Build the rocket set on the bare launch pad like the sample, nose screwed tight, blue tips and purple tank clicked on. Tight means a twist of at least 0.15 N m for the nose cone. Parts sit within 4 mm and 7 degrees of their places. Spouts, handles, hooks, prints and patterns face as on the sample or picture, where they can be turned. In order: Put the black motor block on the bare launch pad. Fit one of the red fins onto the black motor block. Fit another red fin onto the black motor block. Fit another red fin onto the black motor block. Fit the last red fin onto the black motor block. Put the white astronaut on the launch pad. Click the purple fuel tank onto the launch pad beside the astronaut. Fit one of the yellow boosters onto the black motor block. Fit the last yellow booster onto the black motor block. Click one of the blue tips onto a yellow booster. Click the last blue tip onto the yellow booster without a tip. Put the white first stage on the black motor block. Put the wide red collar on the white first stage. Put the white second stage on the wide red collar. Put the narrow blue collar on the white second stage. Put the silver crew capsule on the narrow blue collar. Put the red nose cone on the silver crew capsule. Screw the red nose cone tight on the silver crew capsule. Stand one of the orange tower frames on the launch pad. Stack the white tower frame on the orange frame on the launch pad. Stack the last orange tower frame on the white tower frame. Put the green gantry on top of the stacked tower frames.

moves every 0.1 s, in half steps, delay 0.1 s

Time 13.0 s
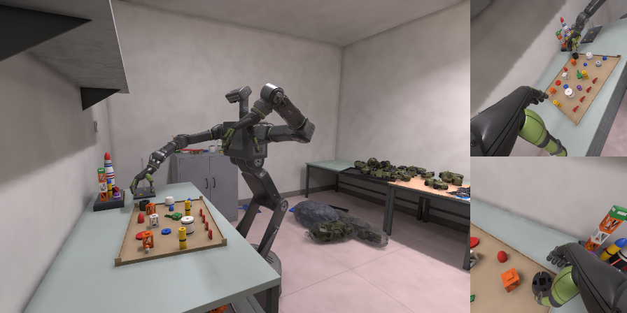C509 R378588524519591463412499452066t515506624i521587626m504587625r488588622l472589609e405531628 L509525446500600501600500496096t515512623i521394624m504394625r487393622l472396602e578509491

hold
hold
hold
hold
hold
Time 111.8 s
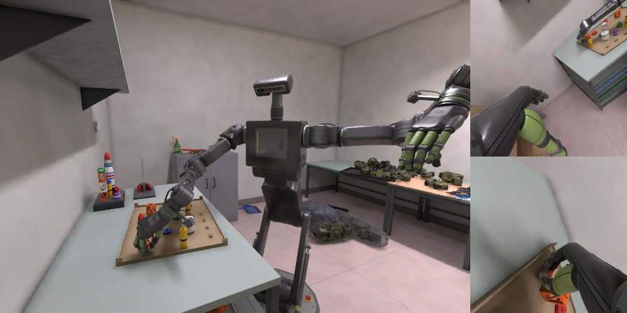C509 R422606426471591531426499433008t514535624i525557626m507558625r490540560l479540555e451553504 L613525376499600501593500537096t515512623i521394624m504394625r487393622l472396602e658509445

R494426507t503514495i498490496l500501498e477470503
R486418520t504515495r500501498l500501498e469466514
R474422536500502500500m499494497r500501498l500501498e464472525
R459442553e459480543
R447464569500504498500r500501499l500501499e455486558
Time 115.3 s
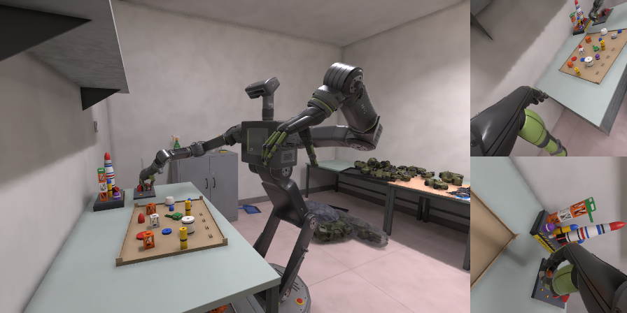C509 R371589555489591540403499475007t515535624i525557626m506557625r490543556l478542551e438543610 L536525381500600501600500495096t515512623i521394624m504394625r487393622l472396602e606509426

hold
hold
hold
hold
R497502514
R494508529
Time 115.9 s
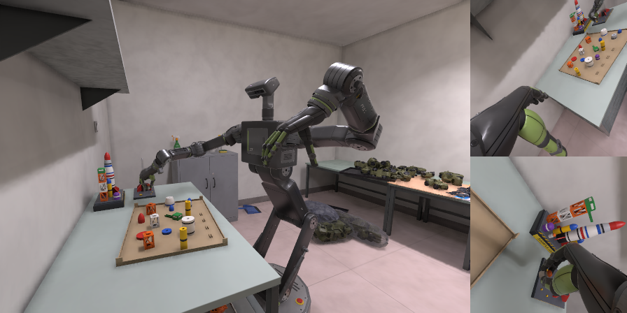C509 R371589556489591540403499475007t515535624i525557626m506557625r490543556l478542551e438543610 L536525381500600501600500495096t515512623i521394624m504394625r487393622l472396602e606509426

R490516549498502502500
R484522566497504504500t504514496i497487495m500497499
R480528586
R479532594498502502500
R480530588497504504500
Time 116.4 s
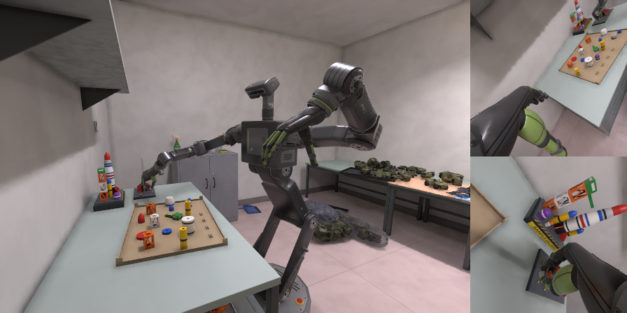C509 R367595570488591540403497477007t515535625i525557626m506557625r490543556l478542551e441542619 L536525381500600501600500495096t515512623i521394624m504394625r487393622l472396602e606509426

R483524574497504504500
R487516553
R493510533
R499504516
R501500506
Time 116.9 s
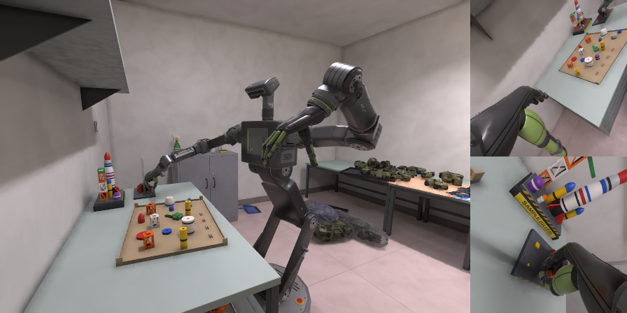C509 R363601588487592538402495479007t515535625i525557626m506557625r490543556l478542551e445540628 L536525381500600501600500495096t515512623i521394624m504394625r487393622l472396602e606509426

hold
hold
R502500500498500502500
R502504500493500503500
R502508502493500505500
R502510502
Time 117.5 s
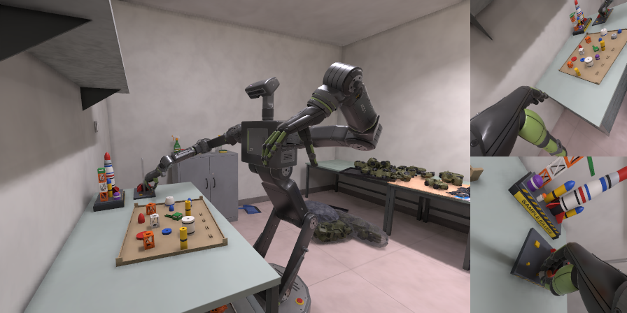C509 R363602588486592536402494479007t515535625i525557626m506557625r490543556l478542551e446539629 L536525381500600501600500495096t515512623i521394624m504394625r487393622l472396602e606509426

R502510502497502504500
R502510502
R502508500
R502508500
hold
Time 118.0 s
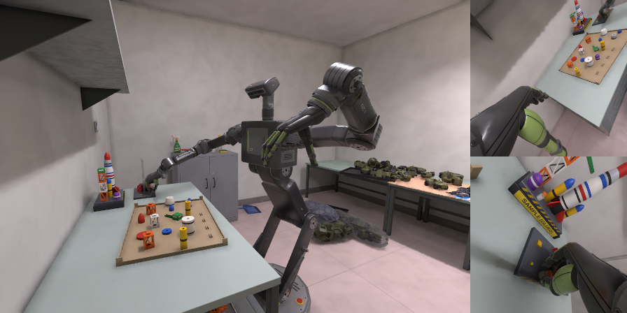C509 R363605588484593534402491480007t515535625i525557626m506557625r490543556l478542551e446541629 L536525381500600501600500495096t515512623i521394624m504394625r487393622l472396602e606509426

hold
hold
R502500502t503509498i498492497m500499500
R502500502500498500500t501502499i499498499
Rt500499500i500502500m500502500
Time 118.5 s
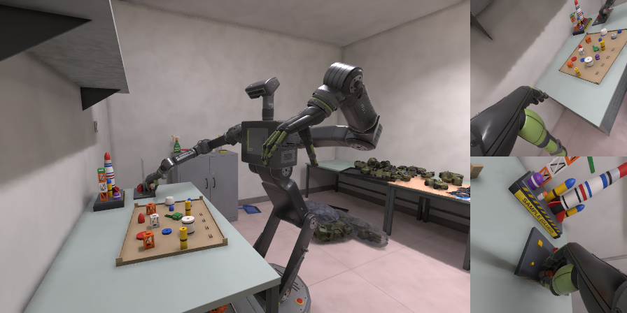C509 R363605588484593534402491480008t515534625i525557626m506557625r490543556l478542551e446541629 L536525381500600501600500495096t515512623i521394624m504394625r487393622l472396602e606509426

Rt500497500i500504500m500504500
Rt500494500i500508500m500507500r500500501l500500501
Rt500491499i500512499m500511500r500499502l501498503
Rt500495499i499507499m500507500r500498506l501497504
Rm500503500r500499504l500499504
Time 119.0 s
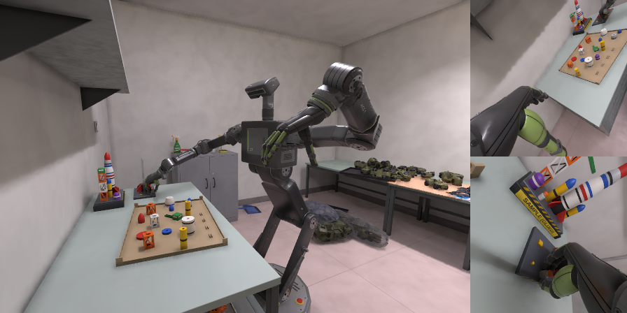C509 R363606588484593534403491479026t515526624i525567626m506567625r490542558l478541553e446541629 L536525381500600501600500495096t515512623i521394624m504394625r487393622l472396602e606509426

R502494500t500496500i499504500m500504500l500500503
R502484502t500491500i500508500m500508500r500500502l500500503
R502470500i500507500
R508456489498500500500r500500502
R519448477496500497500r500500502l501500501
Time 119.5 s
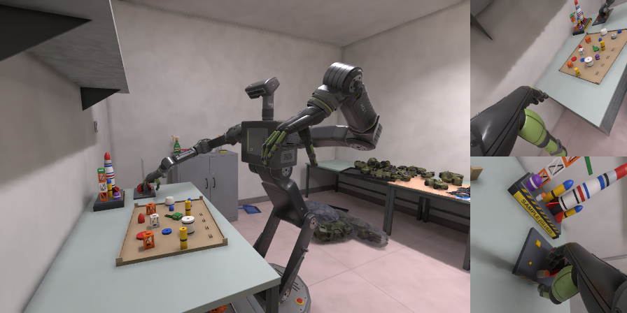C509 R363602588484593534403491479041t515519624i524575625m506575625r490541563l478540558e446539630 L536525381500600501600500495096t515512623i521394624m504394625r487393622l472396602e606509426

R535452460496498497500r500500502l501500501e497480505
R548458445495496497500r500500502
R559470430493494496500
R565480421493494496500r500499501
R568484418493494496500
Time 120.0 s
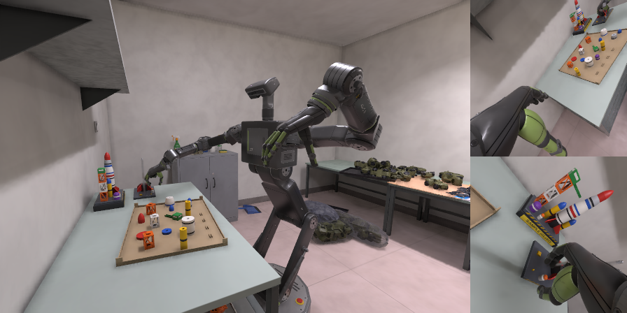C509 R373591575485594529403492477044t515517624i524576625m506576625r490541565l479540559e446536631 L536525381500600501600500495096t515512623i521394624m504394625r487393622l472396602e606509426

R568484418493494496500
R568484418493494494500
R567484420493494494500
R567484420491494496500e485520454
R568484418491494496500
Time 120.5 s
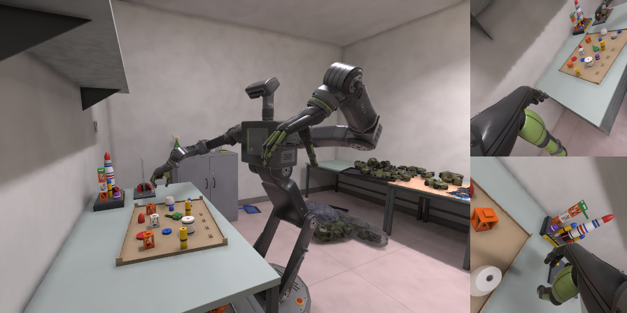C509 R392587552487597522404494472044t515517624i524576625m506576625r490540566l479540559e443542622 L536525381500600501600500495096t515512623i521394624m504394625r487393622l472396602e606509426

R568482418493494494500
R567486420493494494500
R567484420493494494500
R567484420493494494500e491522425
R567484420493494494500e494520421
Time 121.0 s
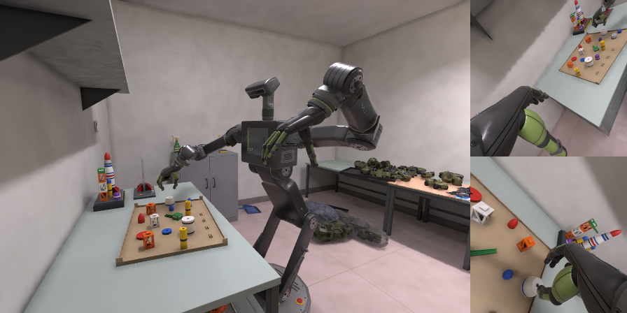C509 R411583528490598514406495467044t515517624i524576625m506576625r490540566l479540559e439550606 L536525381500600501600500495096t515512623i521394624m504394625r487393622l472396602e606509426

R567484420493494494500e498520420
R567484420493494494500e501516416
R565488421493494494500
R565498421493494494500
R565508423493494496500
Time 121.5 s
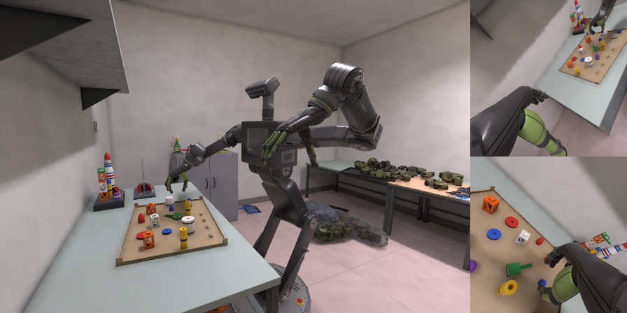C509 R429580504494600507408498461044t515517624i524576625m506576625r490540566l479540559e439555583 L537525381500600501600500495096t515512623i521394624m504394625r487393622l472396602e606509426

R562526427493494496500
R557540432493494494500
R549548443493494494500e529520457
R540548455495496497500e525518468
R526538471496498499500
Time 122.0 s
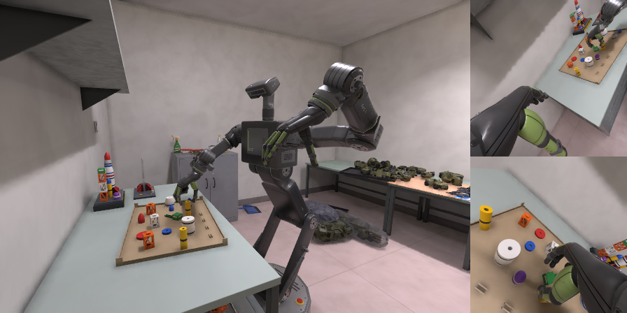C509 R445589484499600502410499456044t515517624i524576625m506576625r490540566l479540559e446561565 L537525381500600501600500495096t515512623i521394624m504394625r487393622l472396602e606509426

R516524483496498499500
R507510493
hold
hold
hold
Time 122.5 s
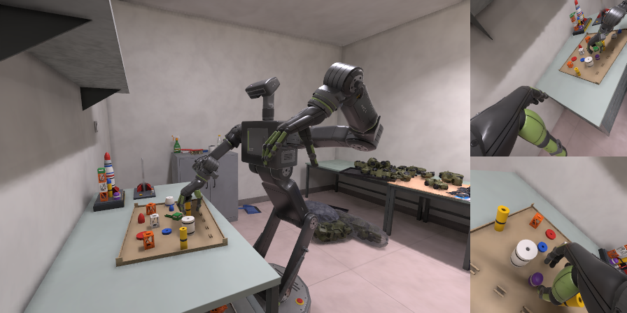C509 R449595478499600499411499455044t515517624i524576625m506576625r490540566l479540559e450564562 L537525381500600501600500495096t515512623i521394624m504394625r487393622l472396602e606509426

hold
hold
R499498504
hold
R499498504
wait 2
R500504502
R501512504
R501526504
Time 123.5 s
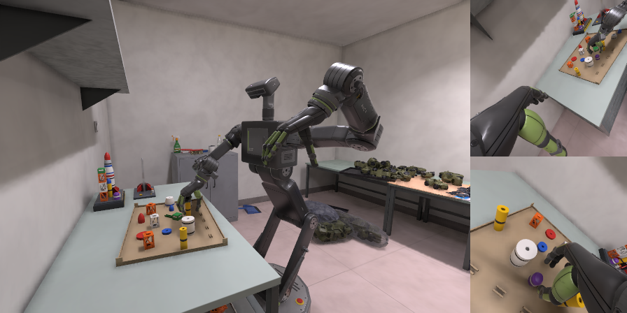C509 R449596479499600499411499455044t515517624i524576625m506576625r490540566l479540559e450564563 L537525381500600501600500495096t515512623i521394624m504394625r487393622l472396602e606509426

R501536504
R501540504
R502536502
R502526502
R502512502
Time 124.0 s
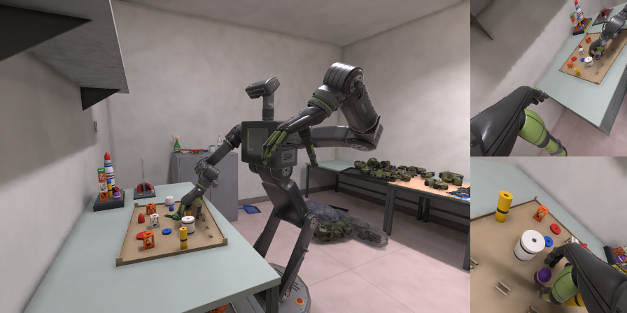C509 R449606479499600500411499455044t515517624i524576625m506576625r490540566l479540559e452567565 L537525381500600501600500495096t515512623i521394624m504394625r487393622l472396602e606509426

R500502502500500500500
hold
R500498502
hold
Rt500505500i500495500m500495500
R499498504500498500500
Ri500495500m500495500
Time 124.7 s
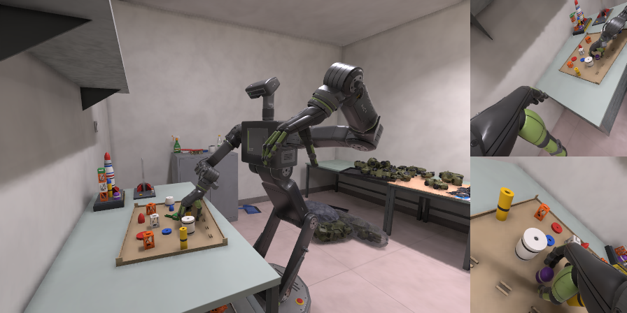C509 R449607479499600500411499455039t515519624i524574625m506574625r490540566l479540559e453568565 L537525381500600501600500495096t515512623i521394624m504394625r487393622l472396602e606509426

Rt500504500i500495500m500495500
Ri500495500m500495500
Rt500503500i500495500m500495500
Rt500503500i500495500m500495500
Rt500504500i500495500m500495500
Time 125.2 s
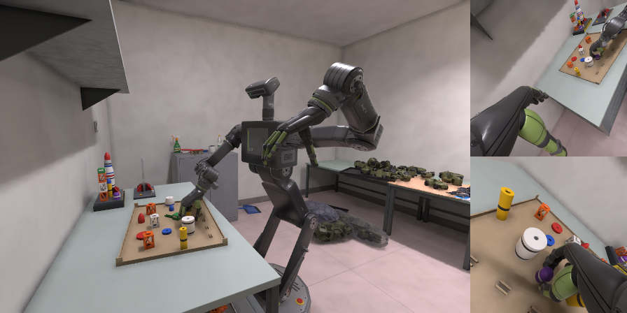C509 R449607479499600500411499454026t515524624i524566625m506565625r490540566l479540559e452568565 L537525381500600501600500495096t515512623i521394624m504394625r487393622l472396602e606509426

Rt500499500i499500500m500495500
Rt501505499i499497499m500498499
Rt502516496i499492497m500495497r500501498l500500499
Rt502522494i499490497m499493496r500500497l501500497
Rm499492497r500500497
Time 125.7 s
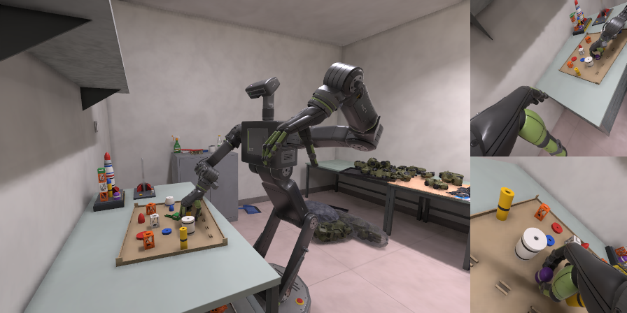C509 R449607479499600500411499454022t515526624i524564625m506562625r490540564l479540558e452568565 L537525381500600501600500495096t515512623i521394624m504394625r487393622l472396602e606509426

Ri498489497r500500497l501501498
Rt502520494m500492497r500500497l500500498
R502496502t502521494r500500497l500500498
R499486504i498488496m500491496r500500497l500500498
R497472505t502522493r500501497l500501498
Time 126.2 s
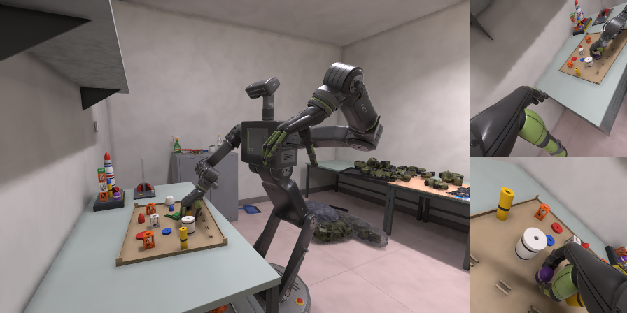C509 R449607479499600500411499454022t515526624i524564625m506562625r490540560l479540554e452568565 L537525381500600501600500495096t515512623i521394624m504394625r487393622l472396602e606509426

R491454513i498487496l500501498e482480500
R483438521500498500500t502523493r500501498l500501498e474472509
R473428533500496500500m500490496r500501498l500501498e469470520
R464422546500496500500t502524493i498486496e465468532
R456430556500494500500t502525492r500501499e464466546
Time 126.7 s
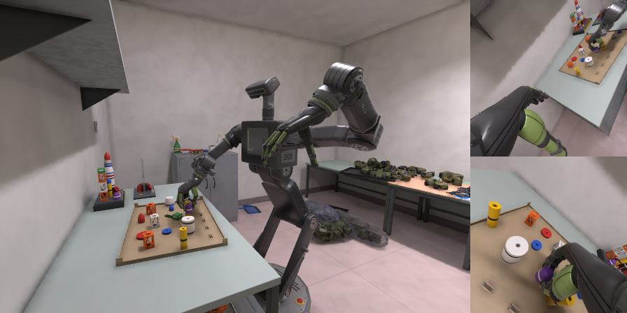C509 R444591485499600499412499453022t515526624i524564625m506562625r490541557l478542551e447562568 L537525381500600501600500495096t515512623i521394624m504394625r487393622l472396602e606509426

R449444561500492498500t503526491i497485495m499489495r500502499
R441464568500492498500t503527491m499488495
R438484575500492500500
R435498577500492500500
R435508579500492500500
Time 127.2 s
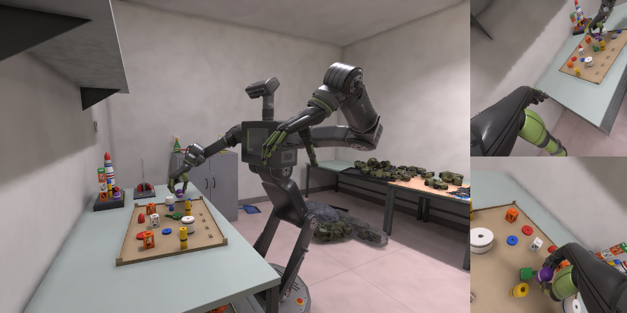C509 R429581503500600499416499446021t514527624i523564626m506562625r490543556l478542551e439555587 L536525381500600501600500495096t515512623i521394624m504394625r487393622l472396602e606509426

R435514581500492500500
R433512580500492500500e505466593
R433512580500492500500e509460586
R433514580500490500500
R433514578500490500500
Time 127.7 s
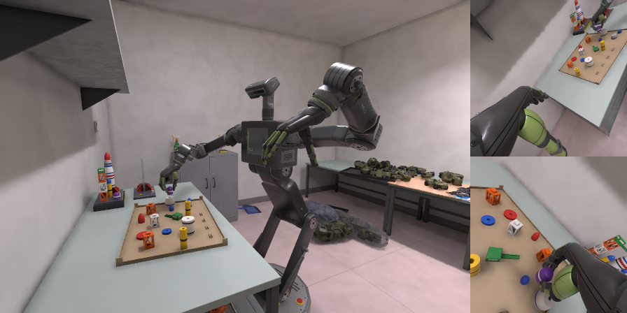C509 R411584525500600500420500440021t514527624i523564626m506562625r490543556l478542551e440547613 L537525381500600501600500495096t515512623i521394624m504394625r487393622l472396602e606509426

R433514578500492502500
R433516580498492502500
R435518581500492500500
R435520579500492500500
R433520576500492500500
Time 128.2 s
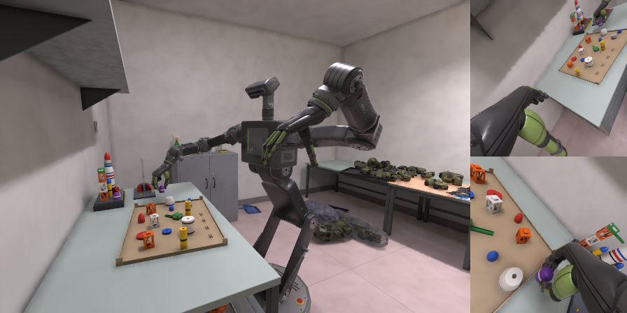C509 R390590548500600499426499432021t514527624i523564626m506562625r490543556l478542551e446537631 L537525381500600501600500495096t515512623i521394624m504394625r487393622l472396602e606509426

R435522579500492500500
R435522577500492502500
R435524577500490502500
R438524575500490500500
R443520568500492500500
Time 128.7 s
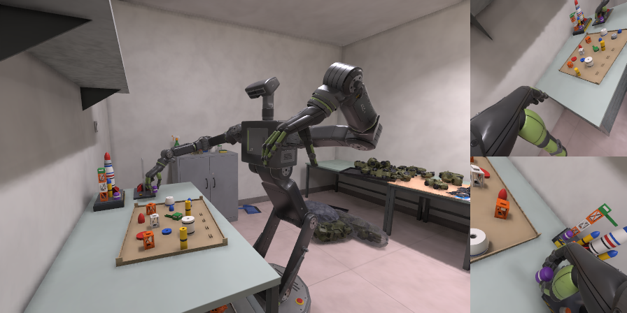C509 R373596567500600499431499427021t514527624i523564626m506562625r490543556l478542551e447535633 L536525381500600501600500495096t515512623i521394624m504394625r487393622l472396602e606509426

R451516557500494502500
R467510540502494502500
R480506527
R491502513
hold
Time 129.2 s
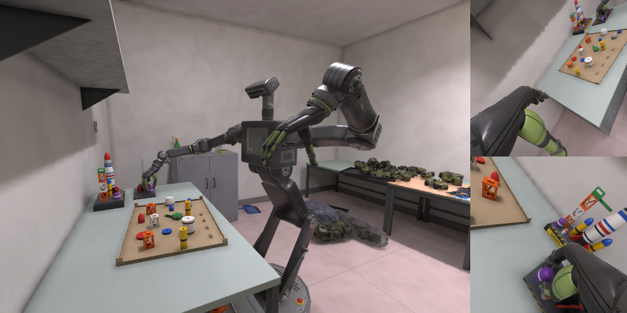C509 R363600579499600499435499424021t514527624i523564626m506562625r490543556l478542551e445539629 L536525381500600501600500495096t515512623i521394624m504394625r487393622l472396602e606509426

R502496500500500500500
hold
R502498502
R502502502
R502506500498500500500
R502508500
R502508500498500500500
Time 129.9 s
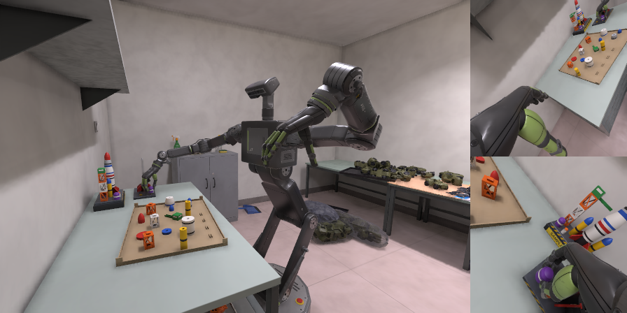C509 R363601579499600498435498424021t514527624i523564626m506562625r490543556l478542551e445540628 L536525381500600501600500495096t515512623i521394624m504394625r487393622l472396602e606509426

R502510500
R502510500
R502508500
R502506502
hold
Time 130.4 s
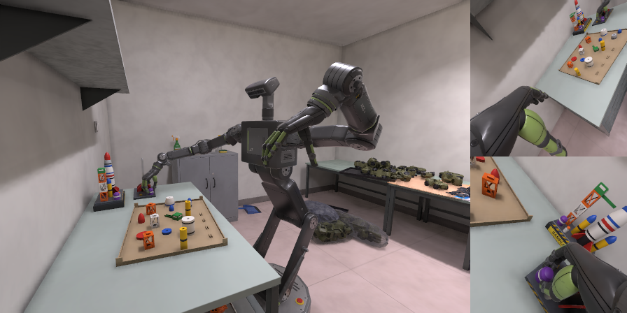C509 R363603579500600498435498424021t514527624i523564626m506562625r490543556l478542551e445541627 L536525381500600501600500495096t515512623i521394624m504394625r487393622l472396602e606509426

hold
hold
R502508502t505536485i497479492m500484493
R502514502t505538483i497478491m500483492
R502522500t505539483
R504528501i497478491
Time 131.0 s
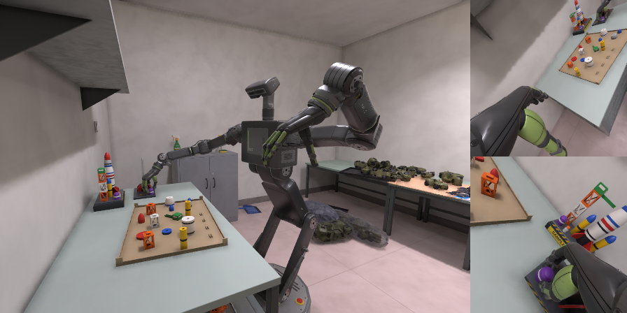C509 R363604579499600497435497424021t515527624i524564625m507562625r490543556l478542551e445542627 L537525381500600501600500495096t515512623i521394624m504394625r487393622l472396602e606509426

R504534501t505539482i497479492m498482491
R504536501
R504536503
R502534502
R502516502e498496502
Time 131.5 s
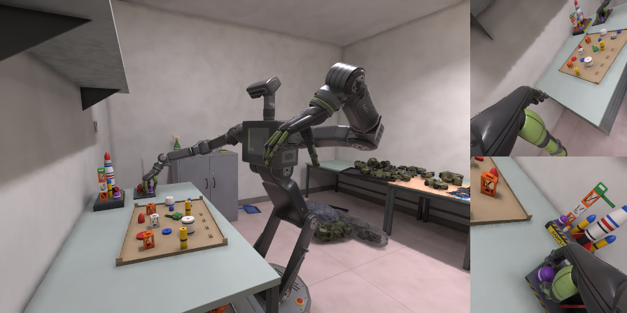C509 R363604579498600497435496425020t514527623i525563625m506562624r490543556l478542551e445543626 L538525381499600501600501495096t515512623i521394624m504394625r487393622l472396602e606509426

R502500500
R502498500
R502498500
hold
hold
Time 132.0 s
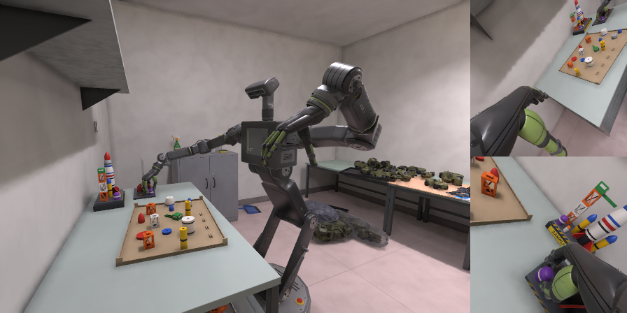C509 R363604579500600498435498424020t515527624i526563625m506562625r490543556l478542551e445541628 L536525381500600501600500495096t515512623i521394624m504394625r487393622l472396602e605509426

Rt502521494i497490497m500491496
Rt500499500i500499500m500499500
Rt500498500i500502500m500502500
R502498502t500497500i501504500m500504500
Rt500492500i500511500m500511500r500499502l500499501
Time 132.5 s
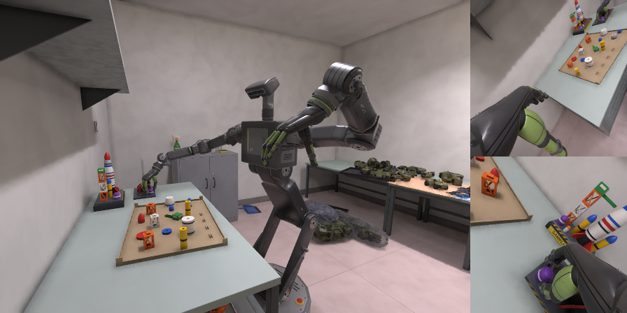C509 R363604579500600498435498424025t514524624i526565626m506564625r490543556l478542551e445541627 L536525381500600501600500495096t515512623i521394624m504394625r487393622l472396602e606509426

Rt501492500i499510499m500512500r500496503l501497503
Rt501496500i498505499m500507500r500499505l500499504
Rt501500500r500499504l500499503
Rr499501505l500501504
Rt500501500l501499504
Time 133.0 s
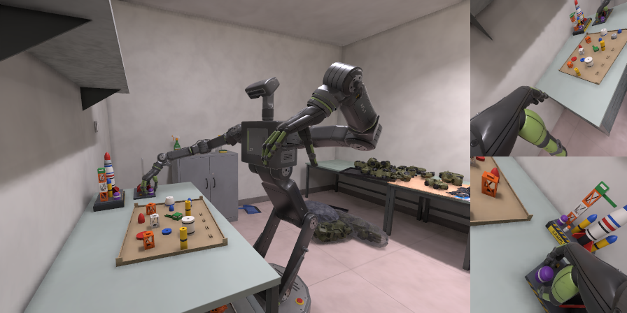C509 R363604579500600498435498424041t515518624i524575625m506575625r490541562l478540556e445541628 L536525381500600501600500495096t515512623i521394624m504394625r487393622l472396602e606509426

R502498498r500500503l501499504
hold
Rr500500501
Rr500499501
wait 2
R504486499
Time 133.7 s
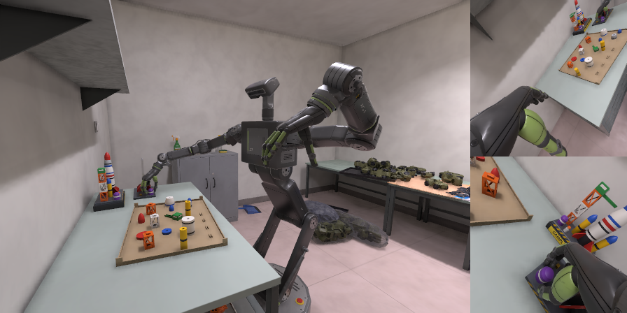C509 R363604579500600498435498424041t515519624i524575625m506575625r490540566l479539560e445541628 L536525381500600501600500495096t515512623i521394624m504394625r487393622l472396602e606509426

R507474495500498500500
R514462482500494502500
R524458464502488502500
R536460446503482505500
R547468428505478507500
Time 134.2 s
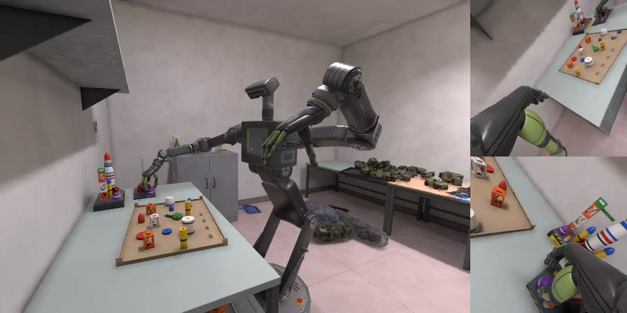C509 R368595571497600499442498419041t515519624i524575625m506575625r490540566l479539560e445537630 L536525381500600501600500495096t515512623i521394624m504394625r487393622l472396602e606509426

R554478417505474507500
R557484412505472507500
R560490408505472507500
R562490408504472509500e487510473
R559490410502472509500e486510469
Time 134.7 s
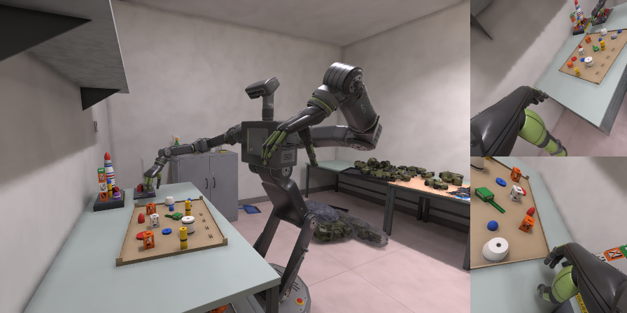C509 R383591546489599503465499406041t515519624i524575625m506575625r490540566l479539560e443539626 L536525381500600501600500495096t515512623i521394624m504394625r487393622l472396602e606509426

R559490410500472508500
R559490410500472508500
R559488412502472511500
R559490412502472511500
R559490410500472510500
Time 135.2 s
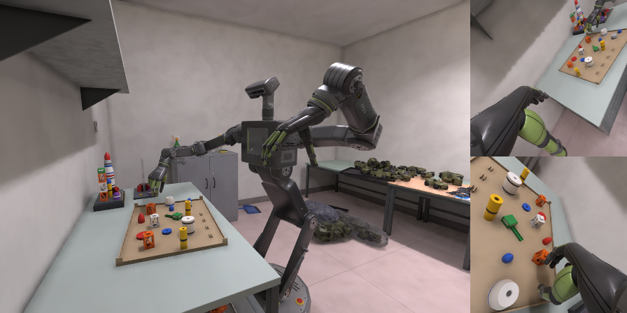C509 R399589521480598501491499400041t515519624i524575625m506575625r490540566l479539560e439544613 L536525381500600501600500495096t515512623i521394624m504394625r487393622l472396602e606509426

R559490412500472508500
R559490412498470508500
R559490412498470510500
R558490414498472510500
R558490414498472510500e495504425
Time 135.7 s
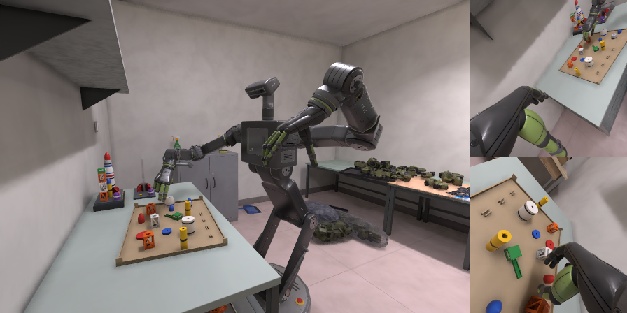C509 R413587497472596495517500401041t515519624i524575625m506575625r490540566l479539560e437548598 L537525381500600501600500495096t515512623i521394624m504394625r487393622l472396602e606509426

R558490414496472509500
R556490414496472509500
R556490414496472509500
R558488414494472509500
R558490414494472509500
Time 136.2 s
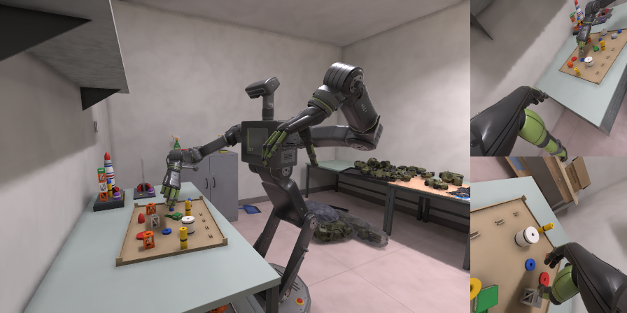C509 R428584472466593484542500409041t515519624i524575625m506575625r490540566l479539560e437549577 L537525381500600501600500495096t515512623i521394624m504394625r487393622l472396602e606509426

R556490414494472507500
R556490416494472507500
R556494416492472509500
R556496417492472509500
R550502426493476507500
